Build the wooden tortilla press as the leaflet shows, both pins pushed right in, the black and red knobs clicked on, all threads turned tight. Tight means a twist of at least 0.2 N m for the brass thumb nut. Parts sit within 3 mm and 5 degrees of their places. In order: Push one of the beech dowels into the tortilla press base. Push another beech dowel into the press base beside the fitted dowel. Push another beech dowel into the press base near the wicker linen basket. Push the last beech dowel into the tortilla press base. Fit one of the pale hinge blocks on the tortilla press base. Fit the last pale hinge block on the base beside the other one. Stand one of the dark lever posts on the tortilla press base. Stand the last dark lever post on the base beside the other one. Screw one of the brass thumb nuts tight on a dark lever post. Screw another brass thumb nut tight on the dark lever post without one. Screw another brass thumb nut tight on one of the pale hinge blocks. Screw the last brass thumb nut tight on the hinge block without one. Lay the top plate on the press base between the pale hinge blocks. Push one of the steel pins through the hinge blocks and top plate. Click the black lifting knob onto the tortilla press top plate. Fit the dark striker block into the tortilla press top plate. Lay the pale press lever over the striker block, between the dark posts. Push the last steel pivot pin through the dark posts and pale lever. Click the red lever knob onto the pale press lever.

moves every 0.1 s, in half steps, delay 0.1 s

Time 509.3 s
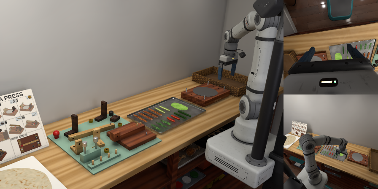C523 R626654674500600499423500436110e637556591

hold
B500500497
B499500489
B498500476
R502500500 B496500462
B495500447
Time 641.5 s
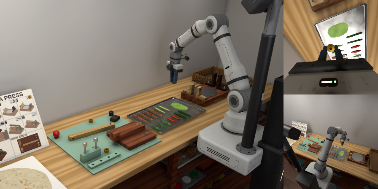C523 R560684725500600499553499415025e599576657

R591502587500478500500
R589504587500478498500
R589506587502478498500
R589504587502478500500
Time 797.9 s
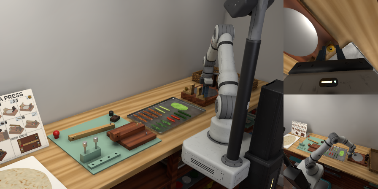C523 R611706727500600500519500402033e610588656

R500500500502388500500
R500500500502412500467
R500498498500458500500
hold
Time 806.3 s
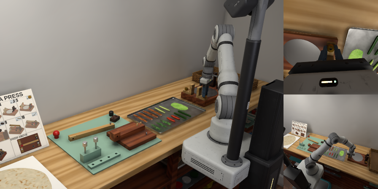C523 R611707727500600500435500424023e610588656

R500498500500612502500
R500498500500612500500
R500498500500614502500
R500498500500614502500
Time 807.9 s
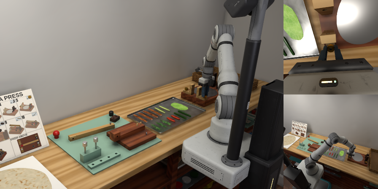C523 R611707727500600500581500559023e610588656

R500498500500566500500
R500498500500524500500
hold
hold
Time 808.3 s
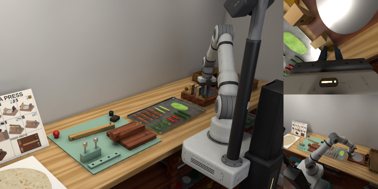C523 R611707727500600500598500522023e610588656

hold
hold
hold
R500496500
hold
hold
R500496500500500500510
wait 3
R500502500500474500500
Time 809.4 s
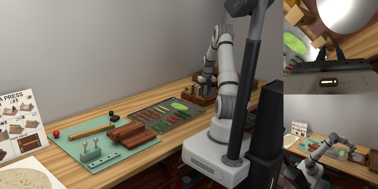C523 R611706727500600500598500522033e610588656

R500500500500428500500
R500500498500396500500
R500500498500384500500
R500500500500384500500
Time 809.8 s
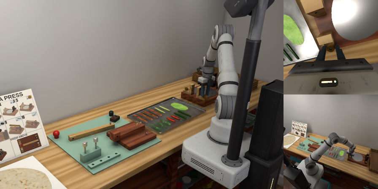C523 R611707727500600500578500563033e610588656

R500500500500384500500
R500500500500384500500
R500500500500384500500
R500498500500382500500
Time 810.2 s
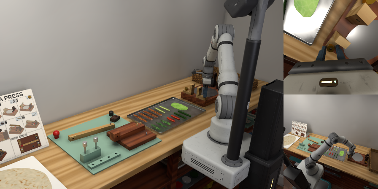C523 R611707727500600500502500600033e610588656

R500498500500382500500
R500500500500384500500
R500500500500384500500
R500500500500384500500
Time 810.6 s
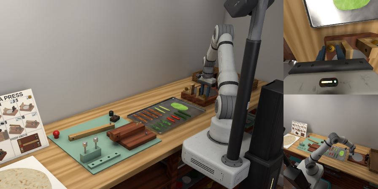C523 R611707727499600500424500565033e610588656

R502500500500384500500
R502500498500384498500
R500500498500384498500
R498498500500384500500
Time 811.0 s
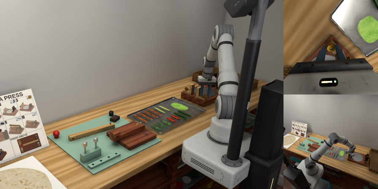C523 R612707727500600500401500484033e610588656

R500498500500384500500
R502500500500408500467
R500500500500454500500
hold
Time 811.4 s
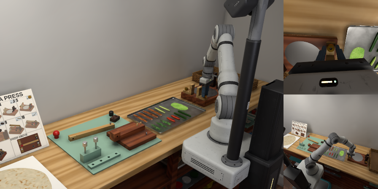C523 R611707727500600500443499418033e610588656

hold
hold
hold
R500500500500526500500
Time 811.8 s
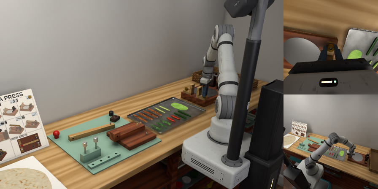C523 R611707727500600499447499415023e610588656

R500500500500572500500
R500500500500604500500
R500500500500612500500
R500500500500614500500
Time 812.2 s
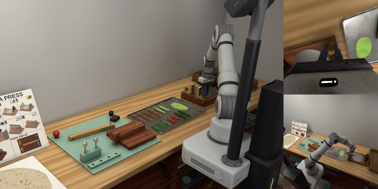C523 R611707727500600500410499456023e610588656

R500500500500614500500
R500500500500614500500
R500500500500614500500
R500500500500616500500
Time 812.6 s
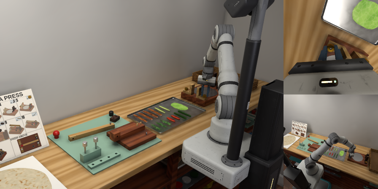C523 R611707727500600500408500539023e610588656

R500500500500616500500
R500500500500614500500
R500500500500614500500
R500500500500614500500
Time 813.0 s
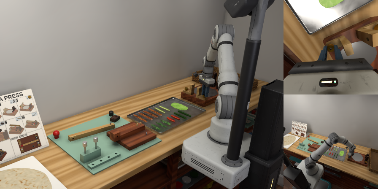C523 R611707727500600500470500595023e610588656

R500500500500614500500
R500500500500614500500
R500500500500614500500
R500500500502590500500
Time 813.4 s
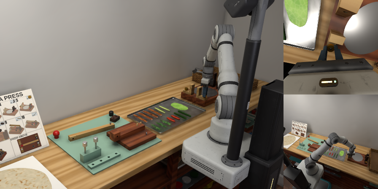C523 R611707727500600500551500586023e610588656

R500500500502548500500
hold
hold
hold
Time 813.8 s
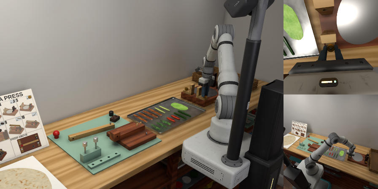C523 R611707727500600500574500567024e610588656

hold
hold
R500502500
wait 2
R500502500500528500500
R500502500500548500500
R500502500500538500500
hold
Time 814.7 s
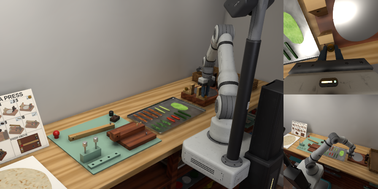C523 R611707727500600500584500554025e610588656

hold
R500500500500526500500
R500500500500548500500
R500500500500536500500
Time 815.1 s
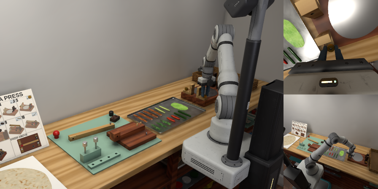C523 R611707727500600500591500542025e610588656

hold
R500500500500502500500
hold
R500500500500500500510
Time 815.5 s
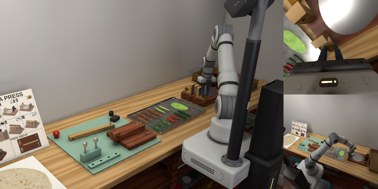C523 R611707727500600500596500526024e610588656

R500500500500500500509
hold
hold
R500500500500492500500
R500500500500456500500
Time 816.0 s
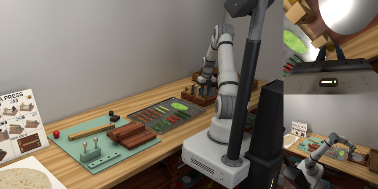C523 R611707727500600500596500526033e610588656

R500500500500418500500
R500500500500400500500
R500500500500402500467
R500500500500438500500
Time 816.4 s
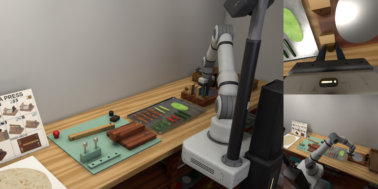C523 R611707727500600500571500570033e610588656

R500500500500478500500
hold
hold
hold
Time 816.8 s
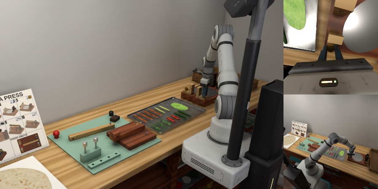C523 R611707727500600500549500587024e610588656

R502498500500504500500
R502498500500526500500
R502498500500544500500
R500498500500532500500
hold
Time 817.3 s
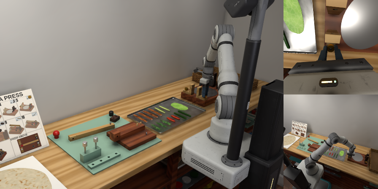C523 R611707727500600500563500578023e610588656

hold
R500500500500506500511
hold
hold
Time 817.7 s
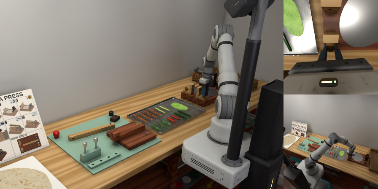C523 R611707727500600500566500575023e610588656

R500500500
hold
hold
R500484498
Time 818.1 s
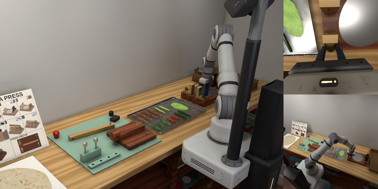C523 R611707727500600500568500574034e610588656

R496468494500498500526
R479458479502492500500
R458462460500484500500
R435474439500476500500
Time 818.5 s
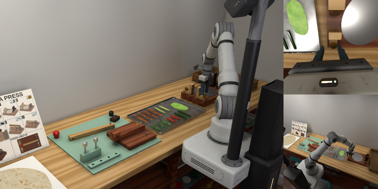C523 R608700724500600500565500576050e609584652

R418490422500470500500
R409498413500468500500
R407500413498468500500
R409500413498468500500
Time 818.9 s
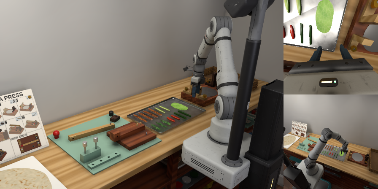C523 R591698707500600500546499589060e601576642

R409500413500466500500
R407498411500466502500
R407498411498466502500
R407500413498468500500
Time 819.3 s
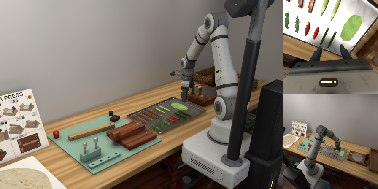C523 R571698687500600501523499597060e592570631

R407500413500468500500
R407500411500466500500
R407500411498466502500
R405500413498468502500
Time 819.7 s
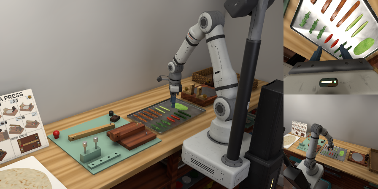C523 R551698668501600501497499600060e584567621

R407500413498468500500
R407500411498466500500
R405500413498466502500
R405500413498466502500
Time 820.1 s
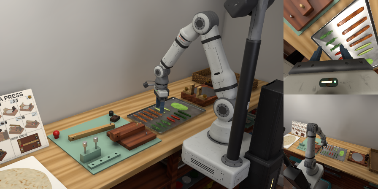C523 R531698649501600500473500596060e576566612

R405500411498468500500
R405498411500468500500
R405498413500466502500
R407500415498466502500
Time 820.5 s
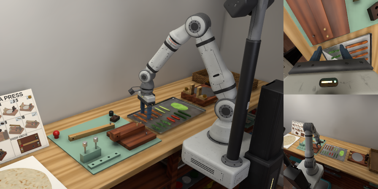C523 R511698630501600501450500587060e566568604

R412502419498470500500
R431504436498476500500
R452506456498484502500
R477506479
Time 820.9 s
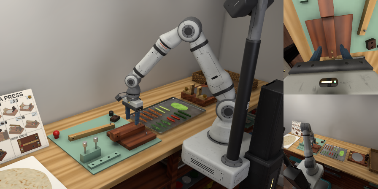C523 R495699614501600500433500574060e557571597

R492504494500498500500
R498502500
hold
hold
R500510502
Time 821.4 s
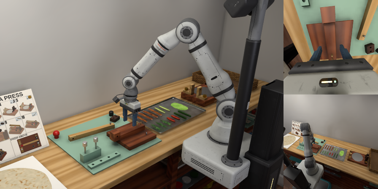C523 R493700612501600500432500573060e554573596

R500522502
R500534500
R500542500
R500546500
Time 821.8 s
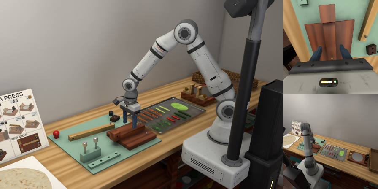C523 R493704612501600500432500573060e552575597

R500544502500500502500
R500536500
R500526500
R500512500
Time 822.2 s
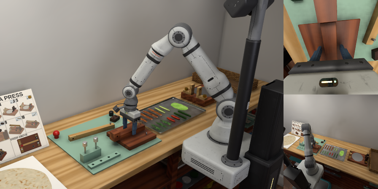C523 R493713613500600500432500573060e546579599

R500504500
hold
R502500500500500500460
R500500500500500500460
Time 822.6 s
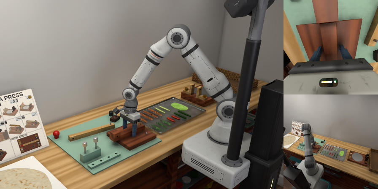C523 R493715612500600500432500573060e545580599

R500498500500500500460
R500498500500500500460
R500500500500500500460
R500500500500500500490
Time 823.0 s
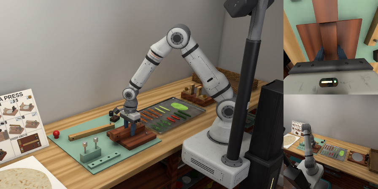C523 R493715613500600500432500573040e545580599

R500500500500500500490
R500500500500500500490
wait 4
R500484500
R504466504
R515444519
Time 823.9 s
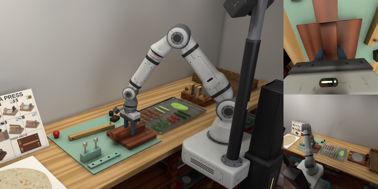C523 R493714613500600500432500573040e545580599

R534430536
R553440561
R568456583
R579468592
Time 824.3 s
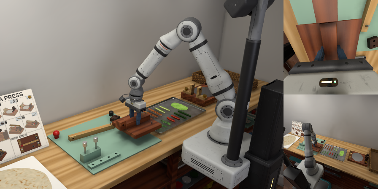C523 R502702623500600500432500573040e556572601

R581468594
R581468594
R581468594
R581468596
